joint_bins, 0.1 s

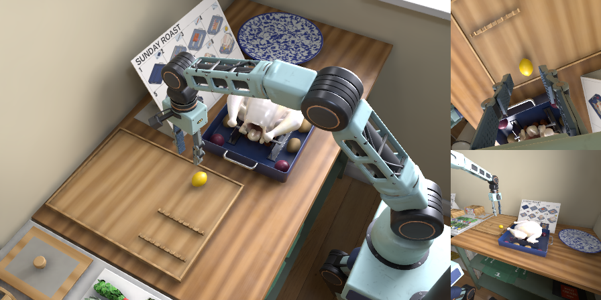R joints -16 35 -19 77 11 70 -83, 595 46 176, 0 1 -100, 98 -18 0, 50. Torso joints 352. Base. Camera 124 678 1148, 31 -55 -78, -87 -49 0

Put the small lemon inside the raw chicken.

128 129 128 130 128 125 128 92 128 128 128 128
